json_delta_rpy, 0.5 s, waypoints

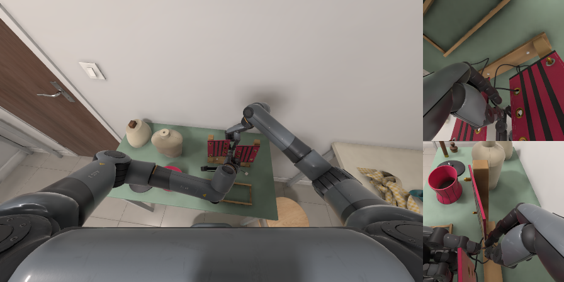R 502 -102 964, -53 3 -85, 52 80 -30, 0, tips 17 38 123, 24 52 125, 6 45 64, -14 43 57. L 463 -100 961, 97 -21 -15, 21 30 93, 0, tips 17 -36 124, 24 -57 126, 6 -44 73, -13 -41 65. Head 0 56. Camera 122 0 1575, 56 0 -83, 0 -100 0

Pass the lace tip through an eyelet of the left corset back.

{"right": {"position": {"x": 0.4, "y": -0.5, "z": -1.0}, "rotation": {"roll": -0.4, "pitch": -0.4, "yaw": 0.0}, "thumb": {"thumb_x": 2.6, "thumb_y": 6.3, "thumb_z": -1.7}, "index": {"index_x": -0.9, "index_y": -6.3, "index_z": -2.5}, "middle": {"middle_x": 0.0, "middle_y": -0.9, "middle_z": -0.1}, "ring": {"ring_x": 0.1, "ring_y": 0.0, "ring_z": -0.1}}, "left": {"position": {"x": 0.2, "y": -1.2, "z": 0.9}, "rotation": {"roll": 0.0, "pitch": 0.1, "yaw": -0.5}, "grip": 0.05, "thumb": {"thumb_x": -0.4, "thumb_y": 4.2, "thumb_z": 0.2}, "index": {"index_x": 0.6, "index_y": -5.1, "index_z": 0.1}, "middle": {"middle_x": 0.0, "middle_y": -0.1, "middle_z": 1.7}, "ring": {"ring_x": 0.0, "ring_y": -0.1, "ring_z": 1.2}}, "head": {"pan": -0.4, "tilt": 0.1}}
